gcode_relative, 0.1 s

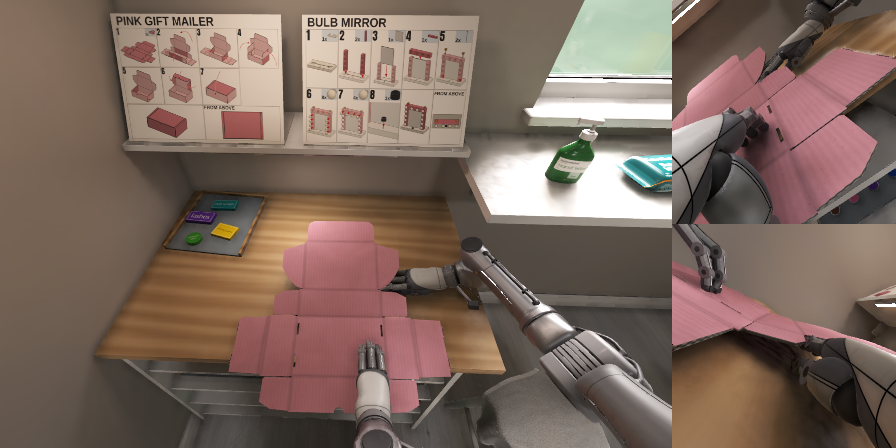R 599 -168 723, 0 45 -89, 1 89 45, 38, tips 31 105 101, 29 154 106, 5 165 110, -19 157 105. L 343 -77 735, 20 0 -98, -98 0 -20, 104, tips 6 39 114, 25 -146 109, 6 -147 108, -11 -143 108. Base. Head 2 45. Camera 134 2 1492, 71 3 -70, 4 -100 0

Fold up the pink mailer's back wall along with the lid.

T1 G91 G1 X0.0 Y0.0 Z0.0 A0.0 B0.0 C0.0 S39.3
T2 M100 (index) 0.5 1.0 0.5
T2 M100 (middle) 0.1 1.7 1.9
